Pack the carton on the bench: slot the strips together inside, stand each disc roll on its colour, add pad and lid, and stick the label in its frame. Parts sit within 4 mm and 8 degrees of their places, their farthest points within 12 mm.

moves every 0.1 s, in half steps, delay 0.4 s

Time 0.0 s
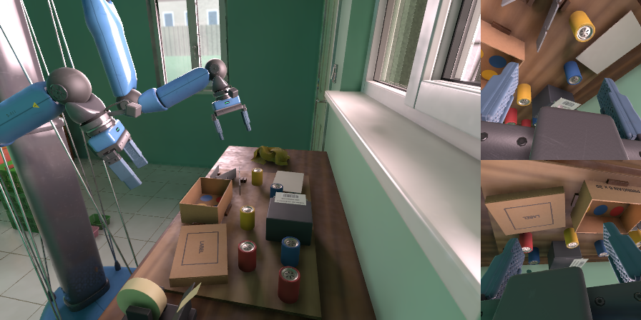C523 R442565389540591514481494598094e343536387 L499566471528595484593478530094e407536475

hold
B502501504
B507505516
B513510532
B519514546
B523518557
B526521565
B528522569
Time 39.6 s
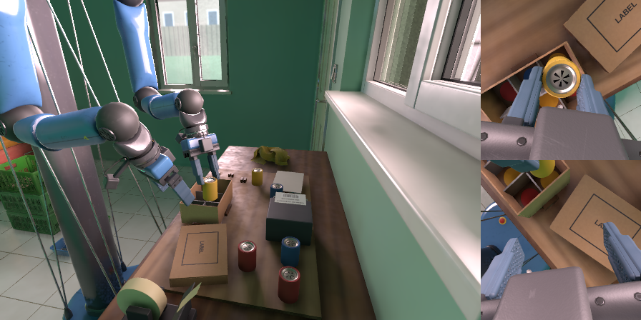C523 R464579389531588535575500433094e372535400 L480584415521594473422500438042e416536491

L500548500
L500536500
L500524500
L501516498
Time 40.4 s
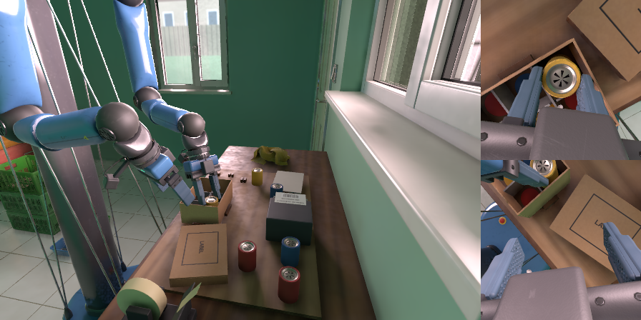C523 R464579389531588535575500433094e372535400 L480601415521594473422500438042e416536491

L500500500
hold
hold
hold
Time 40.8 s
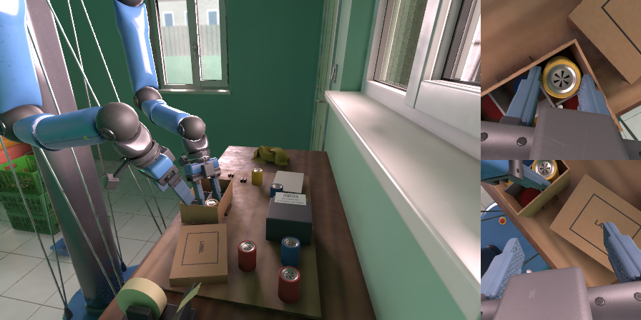C523 R464579389531588535575500433094e372535400 L480603415521594473422500438045e417536491

hold
R509502493499504502488 L501496498
R522506485498510504477 L501490498
R542512472498518506500 L501476498
R560516462497526507475 L501462498498500499503
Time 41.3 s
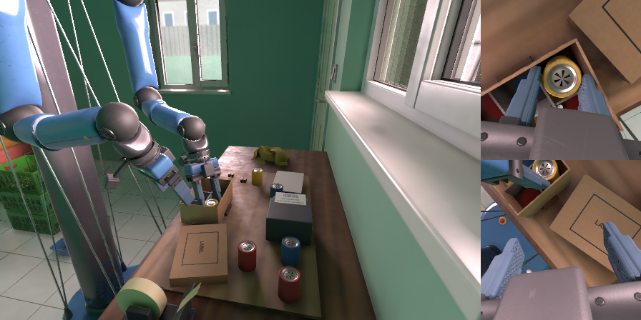C523 R464579389531588535575500433094e372535400 L480603415521594473422500438046e417536491

R572520455497532507500 L502454501500498500500
R579522449497536507500 L505452504501494503506
R580522445497538507500 L516460509497482507500
R582522446497538507500 L527474514496466514510
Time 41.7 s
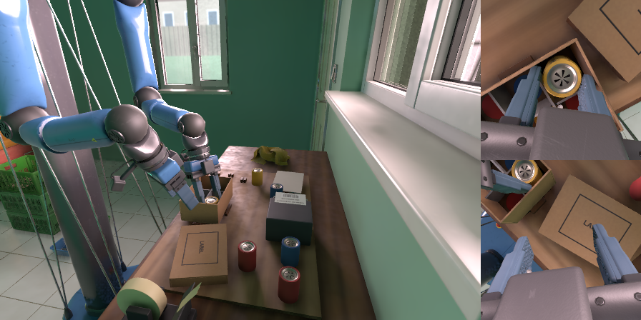C523 R470581385531590531568502426064e377535398 L480599415521594473422500438046e416536491

R581522448497538507500 L541490522497450518500
R581522448496540505500 L550502526496438520504
R582522446497540503500 L553510529495432522500
R582520446497538503500 L555510528495430522500
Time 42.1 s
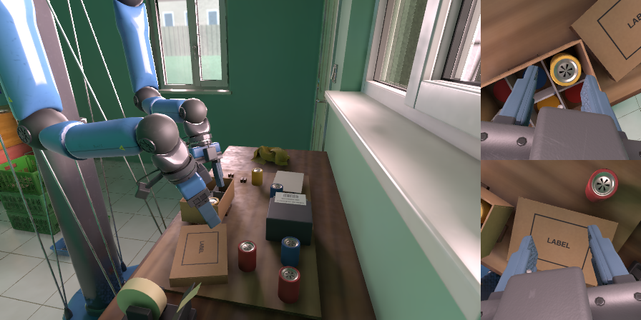C523 R487586373533592520545504411061e392537391 L483590416520594474429496430056e417536491

R581520448495538502500 L555508530498430521500
R579520449496538500500 L555508530498430519500
R573520453496536498500 L555508530499428517500
R564516458496532498500 L555508530499428517500
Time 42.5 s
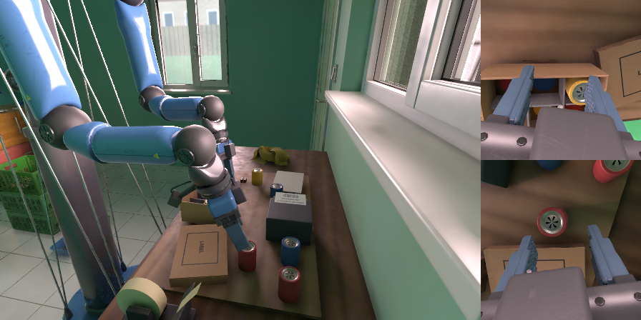C523 R503591363533594510520503402061e409534385 L492590421517596479463486408060e423535487

R546512470498522499500 L555508528500428515500
R528506481498514499500 L555508530503426514500
R510502491 L555508530503426512500
L555508530503428512500
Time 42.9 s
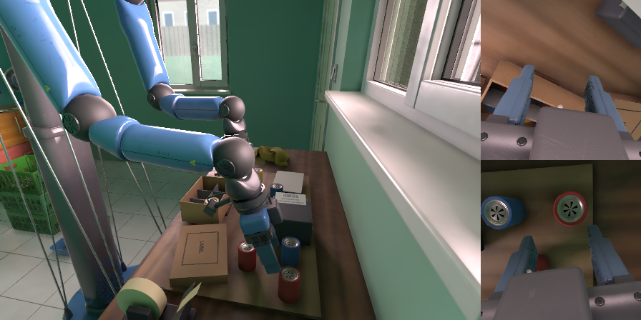C523 R522596351533594497489500401061e426528379 L506593428511598486525483405060e432533482

R500498500 L555506530504428511500
R500500500 L555506530505428509500
L552508527505432509500
L544506523506438507500
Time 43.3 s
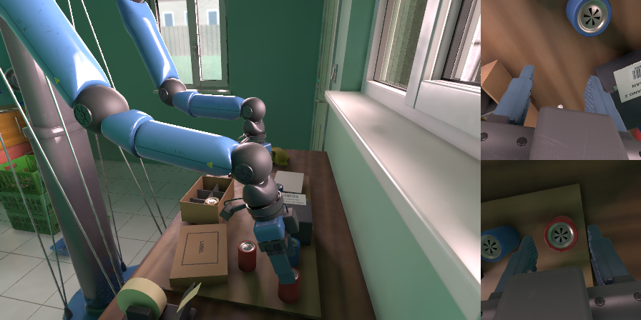C523 R527598347533594493480500402061e435523377 L518595435506600492573490433060e444528479

L533504519505454504500
L519502511502472501500
L508500506500488500500
hold
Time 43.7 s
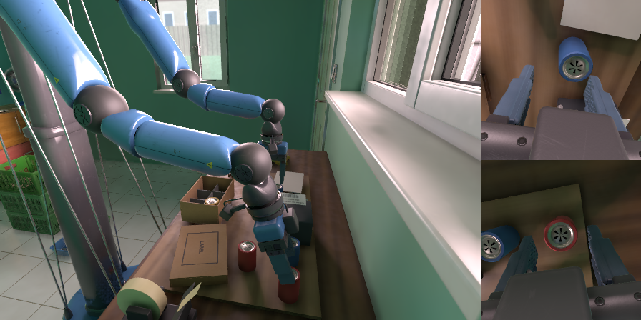C523 R527598347533594493480499402061e435523377 L530597441501600498598498479060e457520475

hold
hold
R500512500
R499524502
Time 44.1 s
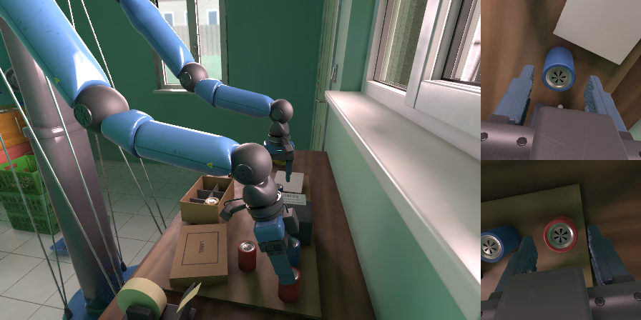C523 R527598347533594493480499402061e435523377 L534597443500600500600500497060e464515474

R497528501
R497526501501500498500
R497516501
hold
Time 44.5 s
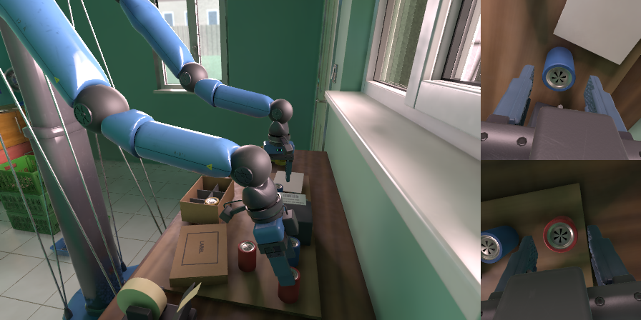C523 R527599347533594493480499402061e435523376 L534597443500600500600500497060e464515474

hold
R499498502500500500473 L500498500
hold
R500500500
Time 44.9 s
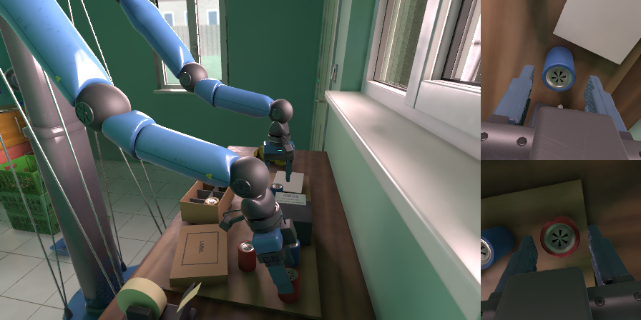C523 R527604347534594493480500402061e436522376 L534597443500600500600500497060e464515474

hold
hold
hold
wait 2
R500492500
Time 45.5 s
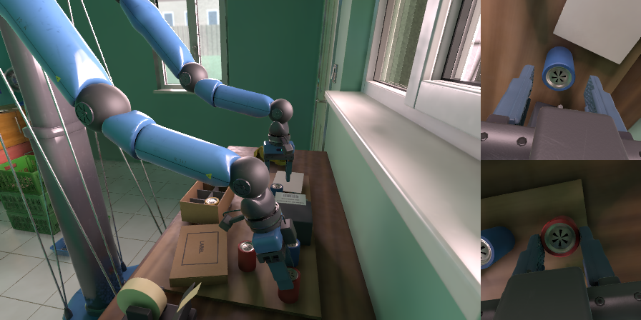C523 R527604347534594493480500402043e436522376 L534597443500600500600500497060e464515474

R500482500
R500464500
R497452503
R493444517500496500500
R485446535499494502500
R476452557499488502500
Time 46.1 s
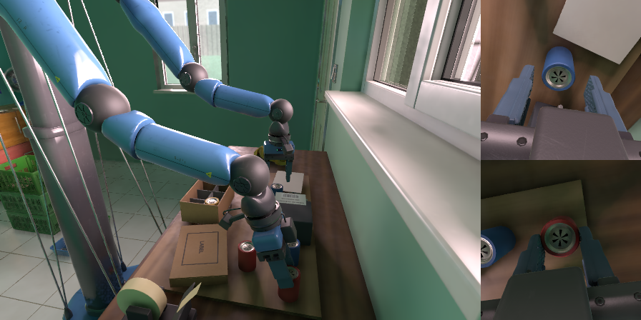C523 R527602347534594493480500402043e435523376 L534597443500600500600500497060e464515474

R466462575502484501500
R460468587502482501500
R458472593499480502500
R457474595499480502500
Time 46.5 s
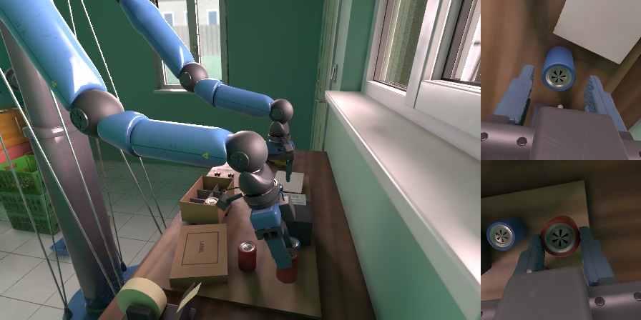C523 R525591351533594494482500402043e430526379 L534597443500600500600500497060e464515474

R457476595502480501500
R458482597502478501500
R458488597500478500500
R456494597500478500500
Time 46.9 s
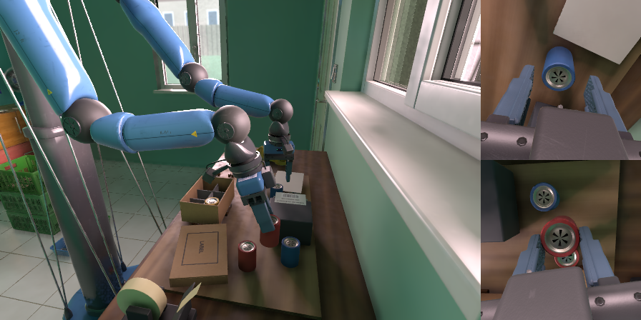C523 R517584369533594498496499400043e420531386 L534597443500600500600500497060e464515474

R456498597502480501500
R456500598502480501500
R456502598503478499500
R456502598503478499500
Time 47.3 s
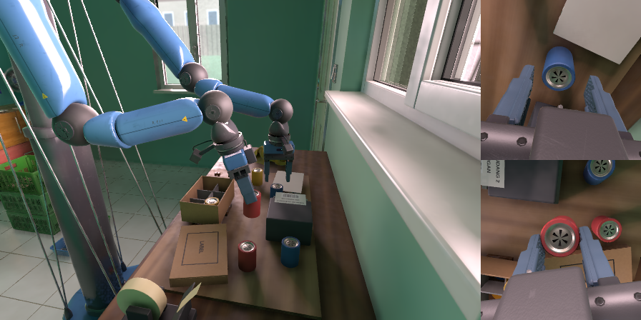C523 R508580390532595503511499401043e410534391 L534597443500600500600500497060e464515474

R457502599501480498500
R456502597501480498500
R459502591503480499500
R467508577503482499500
